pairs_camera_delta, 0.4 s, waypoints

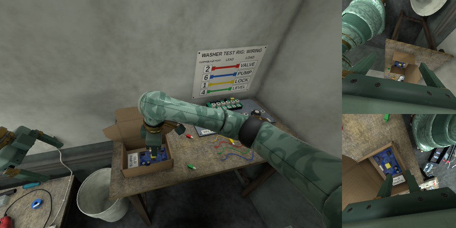R -61 131 525, -7 75 66, 3 67 -75, 34. L -383 148 444, 46 58 67, -23 -65 72, 110. Base. Head -13 42. Camera 615, 0 -74 -67

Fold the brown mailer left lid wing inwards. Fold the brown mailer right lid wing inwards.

R: position x=+66 y=-69 z=+11 rotation rx=-0.9 ry=-8.2 rz=+2.1 | L: position x=+50 y=-38 z=+43 rotation rx=+2.0 ry=+4.6 rz=-4.7 grip=-37 | head pan=+0.1 tilt=+0.0
